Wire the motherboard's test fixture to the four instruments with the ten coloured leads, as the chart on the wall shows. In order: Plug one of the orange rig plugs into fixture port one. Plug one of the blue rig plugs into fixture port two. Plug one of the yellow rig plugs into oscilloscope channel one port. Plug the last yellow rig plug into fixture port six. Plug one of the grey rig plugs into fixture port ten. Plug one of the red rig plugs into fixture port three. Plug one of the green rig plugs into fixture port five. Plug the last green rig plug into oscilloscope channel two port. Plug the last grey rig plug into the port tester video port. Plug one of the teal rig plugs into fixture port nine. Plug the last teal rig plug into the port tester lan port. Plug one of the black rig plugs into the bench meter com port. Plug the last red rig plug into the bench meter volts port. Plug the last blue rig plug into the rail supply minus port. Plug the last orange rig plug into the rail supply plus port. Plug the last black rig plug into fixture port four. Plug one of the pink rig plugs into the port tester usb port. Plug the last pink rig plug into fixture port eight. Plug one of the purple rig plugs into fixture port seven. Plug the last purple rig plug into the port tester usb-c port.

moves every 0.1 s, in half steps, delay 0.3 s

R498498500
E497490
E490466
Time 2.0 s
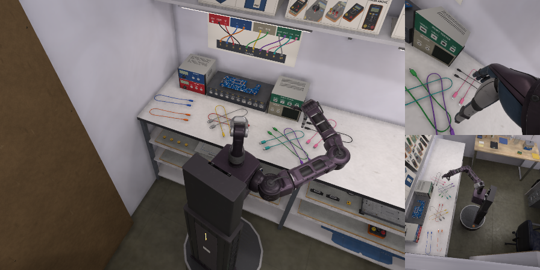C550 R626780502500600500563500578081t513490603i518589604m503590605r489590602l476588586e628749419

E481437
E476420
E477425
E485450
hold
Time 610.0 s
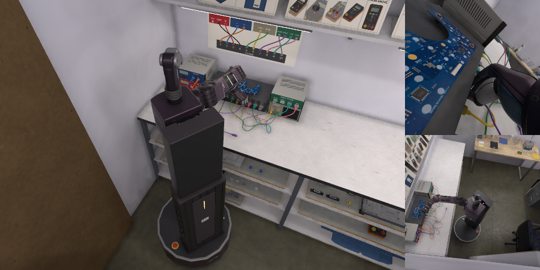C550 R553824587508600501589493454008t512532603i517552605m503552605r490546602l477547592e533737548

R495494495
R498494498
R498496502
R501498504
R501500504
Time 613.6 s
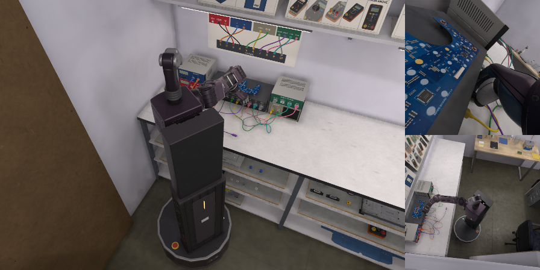C550 R554824589510599505590493457008t509532603i517551605m503552606r490547602l477547592e533737548

R499496510487502508500
R501494508489496506500
R503498508498492500500
R503500506508490497500
hold
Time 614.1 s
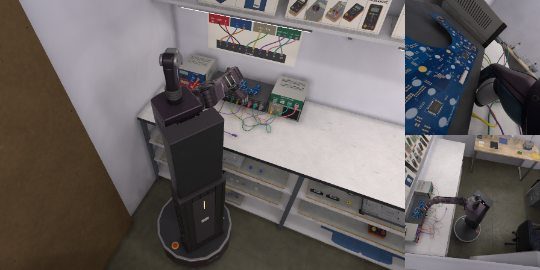C550 R554824589507600498586493450008t509532603i517551605m503552606r490547602l477547592e529740549

R501500506
hold
hold
R500498502t506518493i500489497m501493497r499500500l500501500
R498498496t504506498i501497499m501499499r499506501l499507500
R497498494t503491501i501506500m500506499r500508500l500513500e504488501
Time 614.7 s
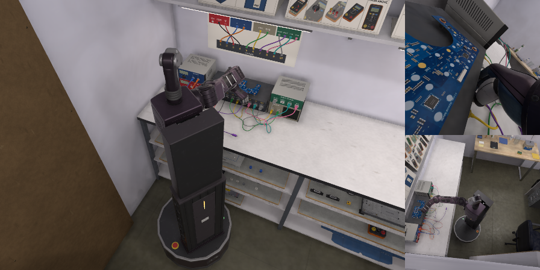C550 R554824589509600500588493454008t509532603i517551605m503552606r490547602l477547592e531739549

R495496493t503486501i501509500m500509499r500512500l500510500
R495494493t503485501i500510500m500509499r500510500l500508500
R495490491t501491501m500505501r500507500l500506500
R495482491t500497500i500502500
R492472487m500499500
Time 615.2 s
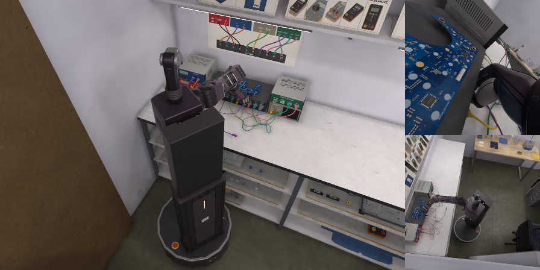C550 R554824589508600501589493454014t511528603i517554605m504555605r489553602l477556592e532737549

R487466477499498508500
R480464468500496518500t500501500
R463460460506504528500
R444456459510520533500
R420462460513544535500
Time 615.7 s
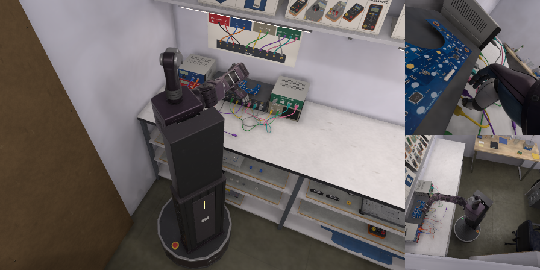C550 R552819586507600501589494455032t513517604i518562605m503561605r489561602l477563592e537732547

R400472462512564533500
R386484462503576526500
R378492459492578517500
R375498452483572506500e460504537
R374502446475562495500e444500550
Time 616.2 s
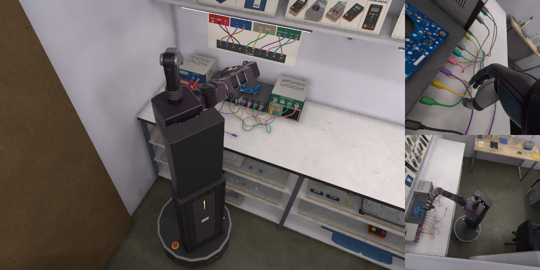C550 R536810577483598512574520436031t513518604i518562605m504561605r489561602l477564592e549724538

R377502441472552483500e431500555
R383504437471544478500e417506559
R397504439473534475500
R416504446479526479500
R440504457484516484500
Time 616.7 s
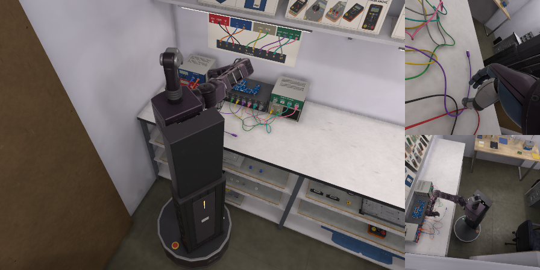C550 R507810566488599508527511404031t513518604i518562605m504561605r489561602l477564592e539725546

R460504469489506491500
R477502481
hold
hold
hold
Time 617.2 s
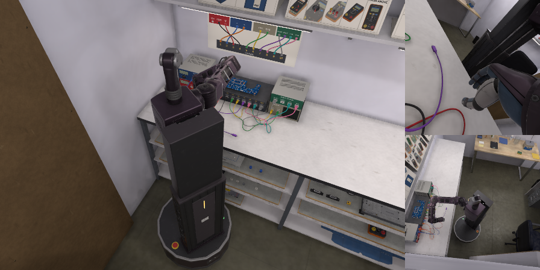C550 R489811554505600493509492401031t513518604i518562605m504561605r489561602l477564592e525727555

B500500499
B500500492
B501501479
B502502464
B502503451
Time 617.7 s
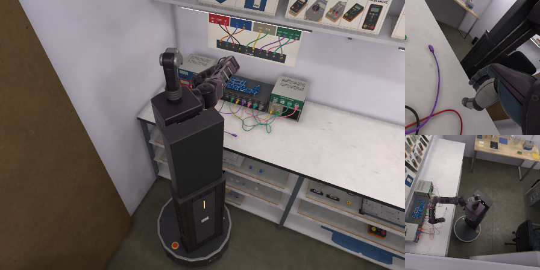C550 R488811553504600492509491401031t513518604i518562605m504561605r489561602l477564592e524727555

B502503440
B502503432
B503504426
B503504426
B503504428
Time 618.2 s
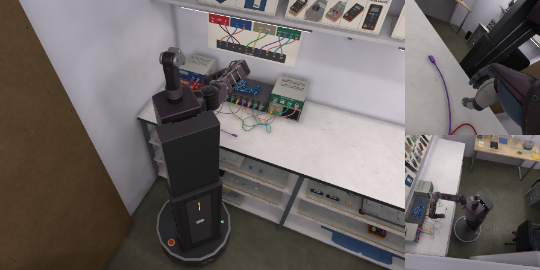C550 R503811548503600491492491401031t513518604i518562605m504561605r489561602l477564592e537727546

B503503434
B502503442
B502502454
B501502468
B500501484
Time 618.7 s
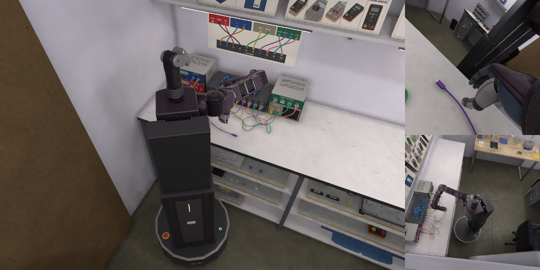C550 R525811536500600491467491406031t513518604i518562605m504561605r489561602l477564592e558727524

hold
hold
hold
R499500498
R498510497500502500500
R501520494500504500500
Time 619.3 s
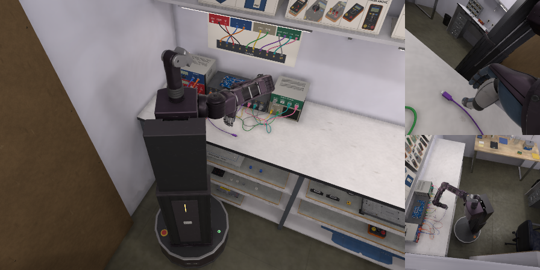C550 R531811531500600491459491409031t513518604i518562605m504561605r489561602l477564592e564727515

R501534492500506500500
R503542490500508500500
R502546489500508500500
R503542490500506500500
R501534494
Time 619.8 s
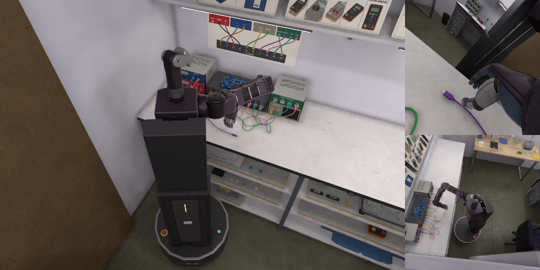C550 R531814530499600490457491410031t513518604i518562605m504561605r489561602l477564592e563729515

R500524497
R499512498
hold
hold
hold
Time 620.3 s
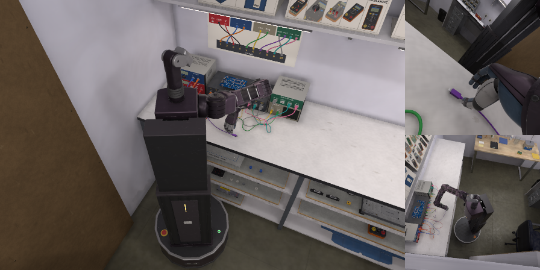C550 R532824529499599490454491412031t513518604i518562605m504561605r489561602l477564592e561735515

hold
R499498498
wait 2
R506508495t500504500i500496500m500496500r500495500l500496500
R511518492502498499500
R513530490i500496500m500496500r500494500
R510532493500498500500t500503500i500496500m500496500r500494500l500495500
R505530496500498500500t500503500i500496500m500496500r500494500
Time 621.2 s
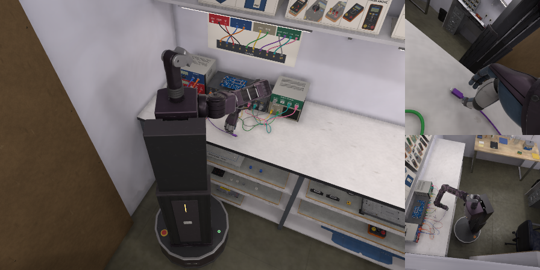C550 R533825528499600490454491412027t513520604i518560605m504559605r489559602l477562592e561735515

R500524497t499503500i500496500m500496500r500494500l500495500
R500516497t499503500i500496500m500496500r500494500l500494500
R499508498t500503500i500496500m500496500r500494500l500494500
Rt500503500i500496500m500496500r500494500l500494500
R499504498t500504500i500496500m500496500r500495500l500494500
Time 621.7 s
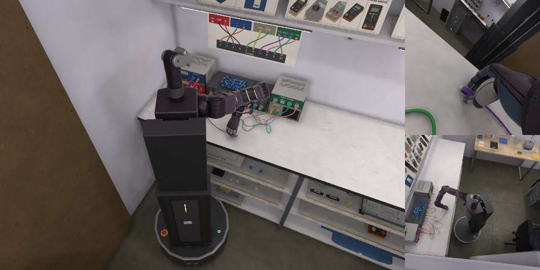C550 R535833527499600490455491411017t513524604i518554605m504553605r489550602l477555592e560740516

Ri500496500m500496500l500494500
Rt500501500i500499500m499500500r500500499l500497499
Rt501509497i500496498m500498499l500500499
Rt502519493i499491496m500496497r500502500
Rt503525490i499488495m501494497
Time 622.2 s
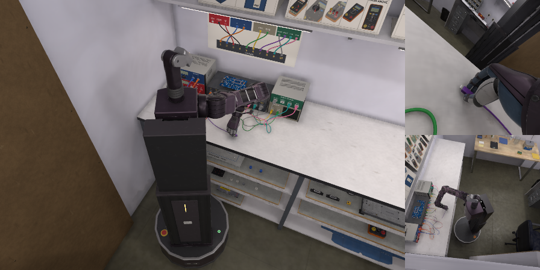C550 R535833527499600491455492411010t513526605i518549606m503548606r489543603l477546592e559740516

hold
Ri500487495m501493497r500499500l500499500
Rt502522491
hold
R499492496t502524490m500492497r500499500l500499500
R500476497
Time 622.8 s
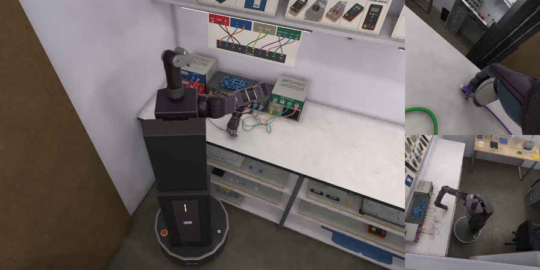C550 R535833527499600491455492411008t513529604i518549605m504549605r489544602l477546591e559740516

R510454503508496501500
R520440510526488501500
R535434521548478504500
R548440531564466510500
R564444540569458516500
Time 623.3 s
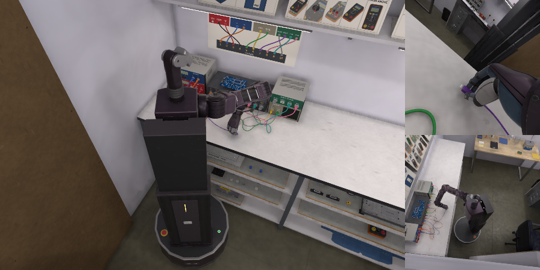C550 R536827528499600495457495410008t513529604i519549605m504549606r489543602l477545591e562737514

R576446546561452522500
R587444547543446521500
R593446545524440515500
R597446537508432504500
R602448527500428493500e497484512
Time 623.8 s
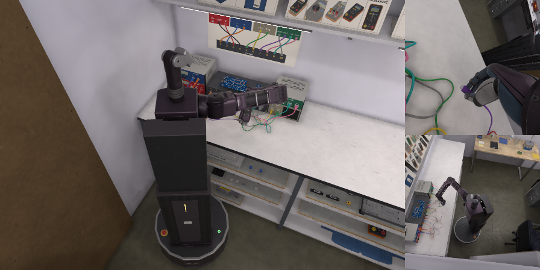C550 R551813538481589541484538409008t513529604i519549605m504550606r489543602l477545591e575725494

R603450511496426481500e497484510
R603456498496424471500e501482502
R603466491495424459500e505482496
R601482495492428449500
R585498504487438442500
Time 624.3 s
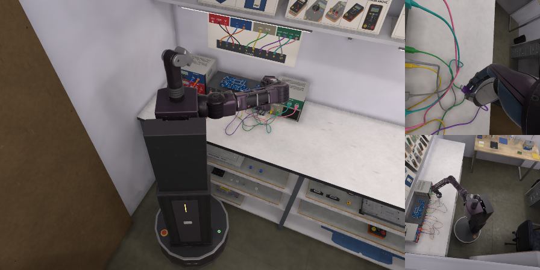C550 R575800544462588527538542417008t513529604i519549605m504550606r489543602l477545591e576721491

R565516517484454442500
R541524522485470449500
R525524521489482461500
R514518515493490473500
hold
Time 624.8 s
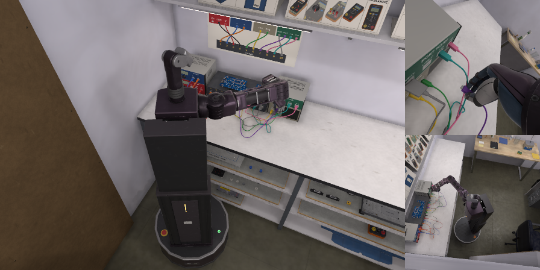C550 R598799543493600504584508447008t513529604i519549605m504550606r489543602l477545591e575719494

hold
R497498500
hold
hold
hold
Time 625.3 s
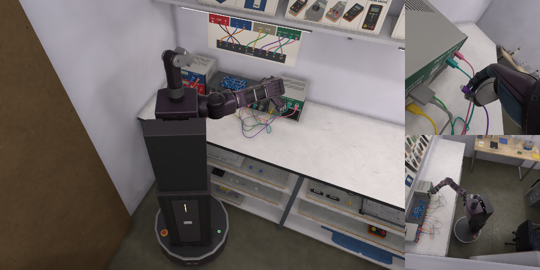C550 R601802546508600500588493452008t513529604i519549605m504550606r489543602l477545591e572721501

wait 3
R505498514
R511498532
R516500545497498500500
R518500551
R517498547
R513498538
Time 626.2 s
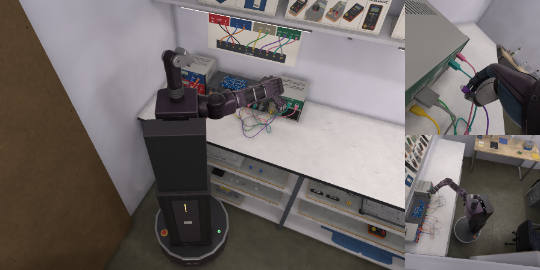C550 R602802549508600500588493452008t513529604i519549605m504550606r489543602l477545591e571722504

R508498524
R506498515
R504498509
R502498506
hold
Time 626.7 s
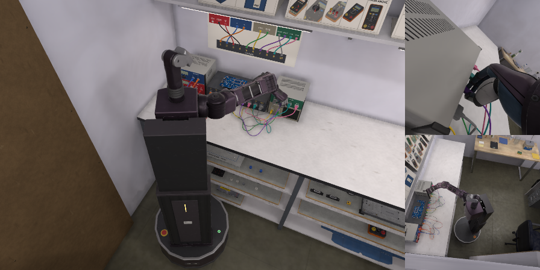C550 R606802558508600498588492453008t513529604i519549605m504550606r489543602l477545591e564725514

R500498503
hold
hold
hold
R499498506
